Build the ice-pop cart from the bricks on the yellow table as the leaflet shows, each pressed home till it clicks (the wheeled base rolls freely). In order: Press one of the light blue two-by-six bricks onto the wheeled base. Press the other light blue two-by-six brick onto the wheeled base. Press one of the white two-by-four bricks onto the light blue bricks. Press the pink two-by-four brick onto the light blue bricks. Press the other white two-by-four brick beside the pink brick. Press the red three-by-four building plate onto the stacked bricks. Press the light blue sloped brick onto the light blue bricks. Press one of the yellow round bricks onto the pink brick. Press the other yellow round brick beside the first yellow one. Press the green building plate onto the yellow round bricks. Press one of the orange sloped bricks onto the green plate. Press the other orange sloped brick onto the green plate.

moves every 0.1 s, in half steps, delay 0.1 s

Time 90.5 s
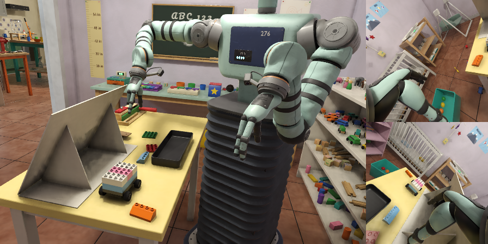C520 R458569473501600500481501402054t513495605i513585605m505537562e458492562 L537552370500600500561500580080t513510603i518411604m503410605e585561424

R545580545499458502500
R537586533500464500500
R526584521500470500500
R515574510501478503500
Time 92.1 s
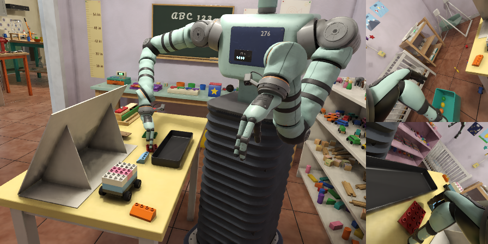C520 R468607482500600500521500402053t513495605i513585605m505537562e459515559 L537552370500600500561500580080t513510603i518411604m503410605e585561424

R504524501
R502516501
R502508501
R502504501
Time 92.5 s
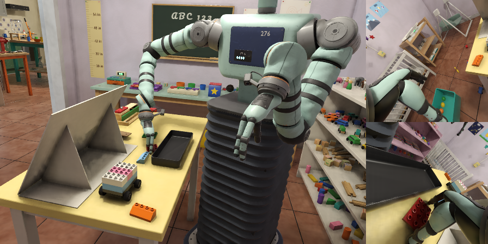C520 R468611482500600500521500402054t513494605i513585605m505537562e460518558 L537552370500600500561500580080t513510603i518411604m503410605e585561424

Ri500499500
Ri500499500
Rt500501500
Rt500502500i500496500
R502500501t500505498i500494497
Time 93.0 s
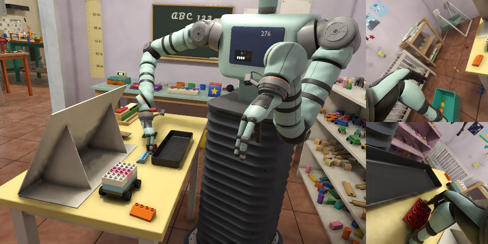C520 R468611482500600500521500402055t513494604i513585605m505537562e460518558 L537552370500600500561500580080t513510603i518411604m503410605e585561424

Ri500493496
R501498503t500507497i500492495
Rt500508495i500494495
Rt500507495i500495494
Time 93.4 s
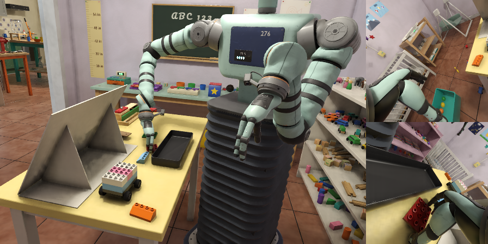C520 R468611482500600500521500402044t513500601i513576600m505537562e460518558 L536552370500600500561500580080t513510603i518411604m503410605e585561424

R503496499t500505494i500496494
Rt500506493i500496494
Rt500505494i500496496
Rt500505495i500495497
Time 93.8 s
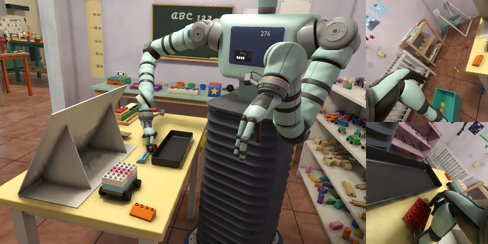C520 R468611482500600500521500402034t513507593i513570593m505537562e460518558 L537552370500600500561500580080t513510603i518411604m503410605e585561424

Rt500505497i500495499
Rt500505498
Rt501504499i501495500
Rt501505500i501495500
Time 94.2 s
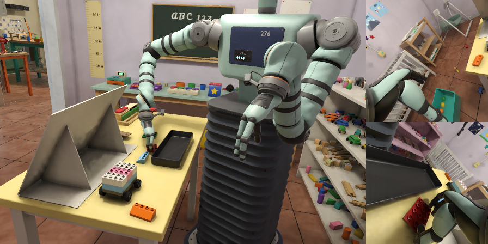C520 R468611482500600500521500402026t513512590i513565592m505537562e460518558 L536552370500600500561500580080t513510603i518411604m503410605e585561424

Rt501504500i501495500
Rt500504500i500495500
Ri500495500
Rt500499500i499500500
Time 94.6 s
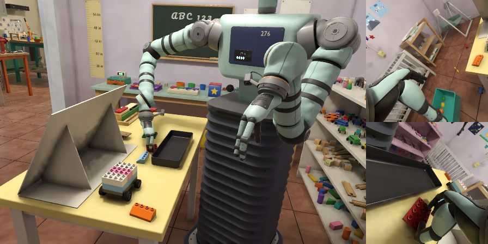C520 R468611482500600500521500402019t513517590i514559592m505537562e460518558 L536552370500600500561500580080t513510603i518411604m503410605e585561424

R502494501t500492501i499511500
R502490501t499488505i498516506
hold
R504494500
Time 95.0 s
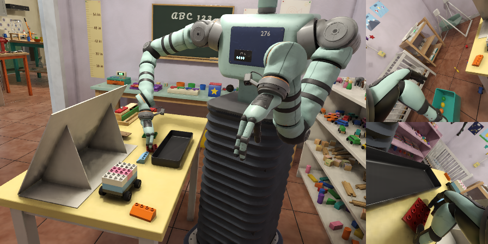C520 R468610482500600500521500402035t513507594i512572596m505537562e460517558 L536552370500600500561500580080t513510603i518411604m503410605e585561424

Rt500497502
hold
R502498501
Ri501500500
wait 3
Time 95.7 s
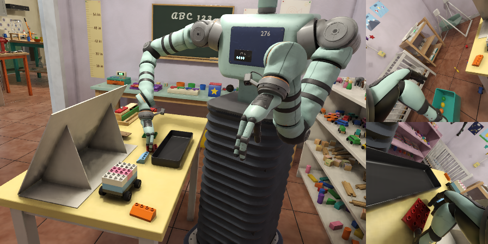C520 R468610482500600500521500402043t513502599i513577600m505537562e460517558 L536552370500600500561500580080t513510603i518411604m503410605e585561424

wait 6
Rt500497503i500503503
hold
Rt500497503
Ri500501501
hold
hold
Rt500500501i500501501
Rt500497504i500503504
hold
hold
hold
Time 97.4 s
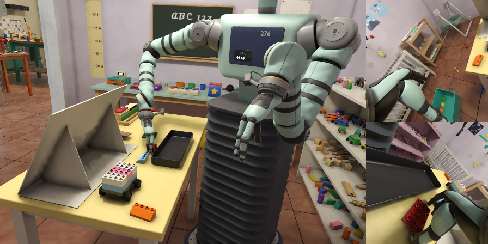C520 R468610482500600500521500402048t513498603i513581604m505537562e460517558 L536552370500600500561500580080t513510603i518411604m503410605e585561424

hold
R502502501
R502508501
R503506499
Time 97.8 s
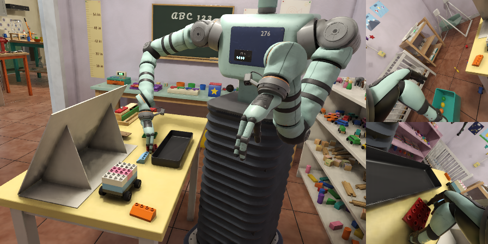C520 R468611482500600500521500402048t513498604i513581605m505537562e460517558 L537552370500600500561500580080t513510603i518411604m503410605e585561424

R502508501
R502508501
hold
hold
Rt500502498i500498496
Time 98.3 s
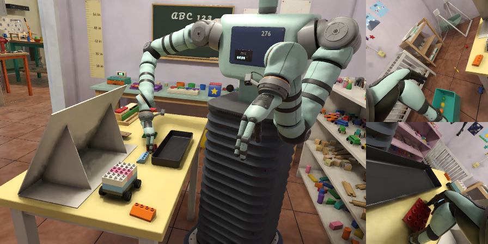C520 R468611482500600500521500402048t512497604i512580605m505537562e460517558 L537552370500600500561500580080t513510603i518411604m503410605e585561424

Rt500505494i500496494
Ri500495494
Rt500507494i500495494
Rt500507493i500495494
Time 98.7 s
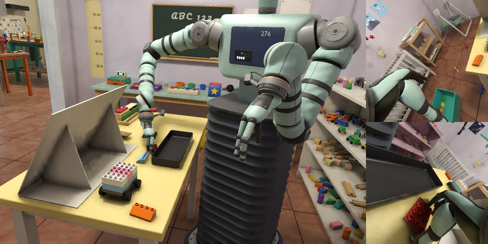C520 R468612482500600501521501402042t512502598i512576598m505537562e460518558 L536552370500600500561500580080t513510603i518411604m503410605e585561424

Rt500506495i500496497
Rt500504501i500496502
Rt500504503i501495504m500500498
Rt500504503i501494502m500500497
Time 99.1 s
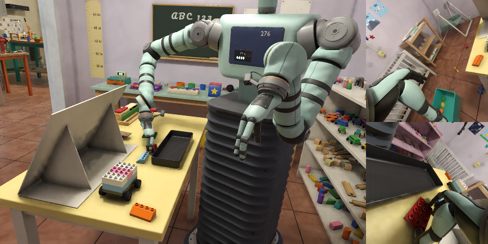C520 R468612482500600500521500402038t512505596i512574597m505537562e460518558 L537552370500600500561500580080t513510603i518411604m503410605e585561424

Rt501506499i501494498
Rm500500497
Rm500500497
hold
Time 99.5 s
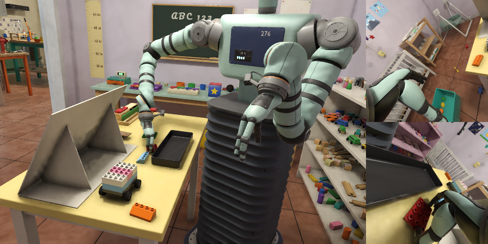C520 R468612482500600500521500402036t513506595i513572596m505537558e460518558 L536552370500600500561500580080t513510603i518411604m503410605e585561424

Rt500507499i500493499m500500498
hold
Rt501506500i501494500m500500498
R502498501t500502500i500498500m501500500
R502494501t500500501i500501501m500500501
R502492501t500499502i500502502e505504504
R503492499t499498503i500503503
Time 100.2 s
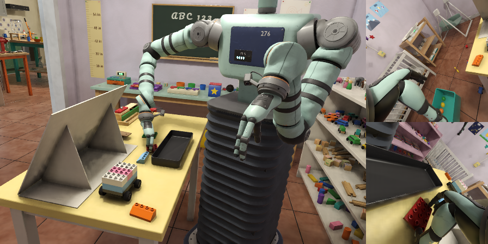C520 R468611482500600500521500402036t512506595i512573596m506537557e460518558 L536552370500600500561500580080t513510603i518411604m503410605e585561424

R504492501t500495506i500506507m500500502
R502490501t501493508i501504508m500500503
R503484499t503495506m500500504
R503480499t501497504i500502503
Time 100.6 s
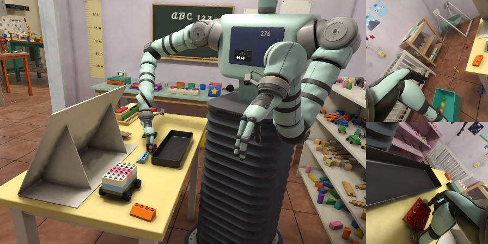C520 R468610482500600500521500402046t512500602i513580604m505537559e460517559 L537552370500600500561500580080t513510603i518411604m503410605e585561424

R502480501i500502501m500500502
R504480501t499499500m500500502
Rt499499500
hold
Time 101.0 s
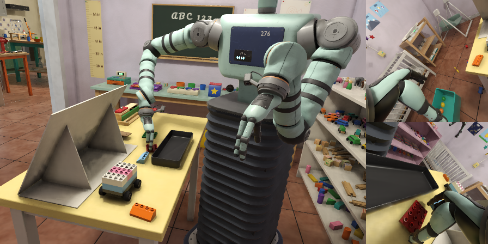C520 R468606482500600500521500402048t513498605i513582605m505537562e460515560 L536552370500600500561500580080t513510603i518411604m503410605e585561424

R503496499
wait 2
Rt500499500i500501500
Rt500497500i500503500
Rt500494499i500506499
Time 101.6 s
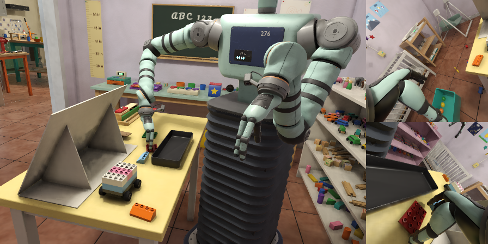C520 R468606482500600500521500402051t512496605i513583605m505537563e460515560 L536552370500600500561500580080t513510603i518411604m503410605e585561424

Rt500494499i500506499
Rt500495499
hold
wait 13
R502502501t501506501i500498500
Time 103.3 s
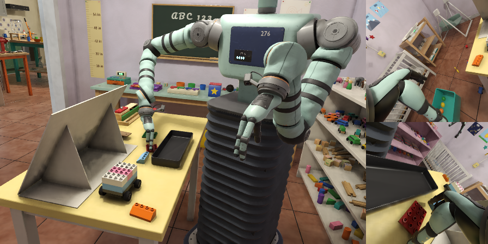C520 R468606482500600500521500402060t512490603i513587604m505537563e460515560 L536552370500600500561500580080t513510603i518411604m503410605e585561424

R502506501t501508501i500495501
R502510501t500507501i500495501
R502512501t500505501m500500499
R503512499t500501500i500503499m500499500
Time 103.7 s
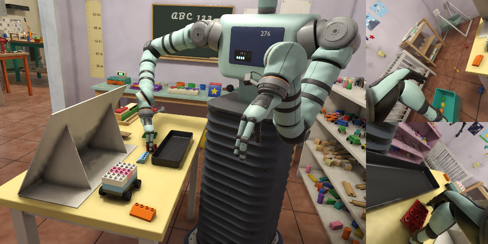C520 R468609482500600500521500402048t513497605i513579607m505537562e460517559 L536552370500600500561500580080t513510603i518411604m503410605e585561424

R503510499t500502500m500499500
R502508501t500507501i499500500m500500499
R502504501t500512501i500494501m500500497
R502504501t500513501i500492501
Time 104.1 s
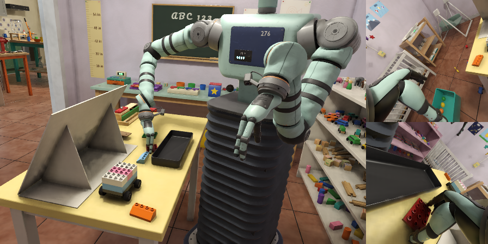C520 R468610482500600500521500402046t513499605i512579607m505536561e460518558 L537552370500600500561500580080t513510603i518411604m503410605e585561424

Rm500500497
Rm500500497
Rt501510500
hold
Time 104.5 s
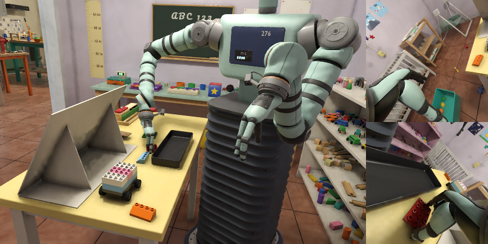C520 R468610482500600500521500402041t513503605i513578607m505536558e460518558 L537552370500600500561500580080t513510603i518411604m503410605e585561424

Rt500509500m500500497
hold
R501504503
R501502503i500492500m500500498
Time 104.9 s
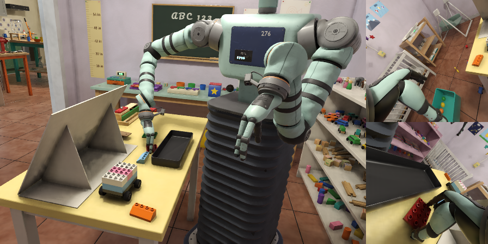C520 R468610482500600500521500402041t513504605i513578607m505536555e460518558 L537552370500600500561500580080t513510603i518411604m503410605e585561424

hold
R501500503m500501498
Rt500508500i500491501
R502498501m500501499
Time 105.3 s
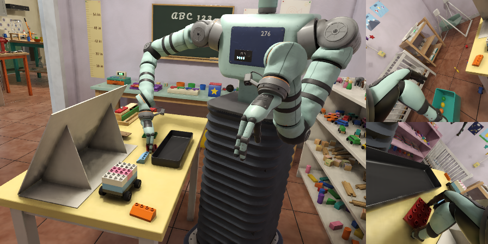C520 R468610482500600500521500402040t513505605i512577606m505537553e460518558 L537552370500600500561500580080t513510603i518411604m503410605e585561424

R502494501t500508500
R502490501
R502486501
R502482501
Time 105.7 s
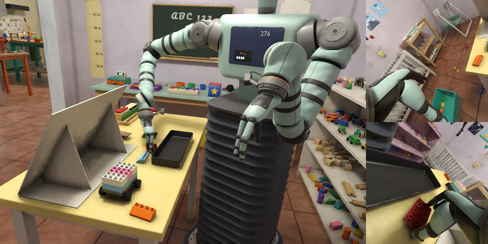C520 R468609482500600500521500402040t512505605i512577607m505538553e460517559 L536552370500600500561500580080t513510603i518411604m503410605e585561424

R502480501
R504482500
R503488499
R502494501
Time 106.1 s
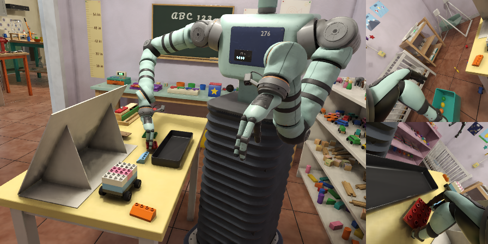C520 R468606482500600500521500402040t512505605i512577607m505538553e460514559 L537552370500600500561500580080t513510603i518411604m503410605e585561424

hold
hold
R503476499500504500500
R502452494500510500500
R500432483500520500500
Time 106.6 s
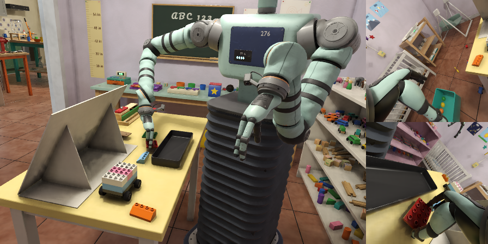C520 R467602482500600500518500402040t512505605i512577607m505538553e460512561 L536552370500600500561500580080t513510603i518411604m503410605e585561424

R499420470500530500500
R496424454501538498500
R493434440499544497500
R488446431498550499500
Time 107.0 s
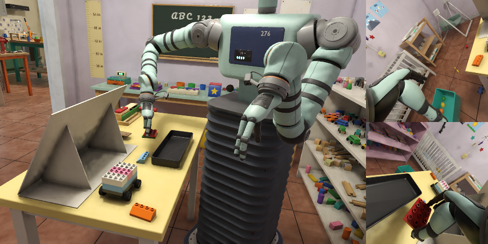C520 R467587474501600501494501400040t512505605i512577607m505538553e463515563 L537552370500600500560500580080t513510603i518411604m503410605e585561424

R487458427500552500500
R491468424500554500500
R491474422497554501500
R491478422497554501500
